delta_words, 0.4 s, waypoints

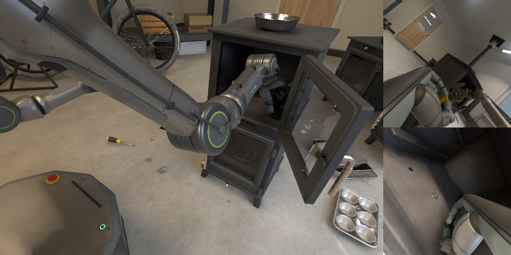R 332 412 696, 40 91 -11, 40 -7 92, 5, tips 22 38 127, 22 69 129, 8 53 87, -12 49 78, -25 48 71. L -149 323 759, 81 0 -59, -58 18 -80, 4, tips 20 -39 129, 22 -68 131, 8 -53 74, -12 -52 66, -26 -50 60. Camera 921, 2 59 81, 100 -3 0

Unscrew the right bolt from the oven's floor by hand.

R right 0 tipaway 0 close 5t498511497i501490497m500499499r500500500l500500500 L right 0 tipaway 0 close 4t503476486i506523483m500501501r500500501l501501501
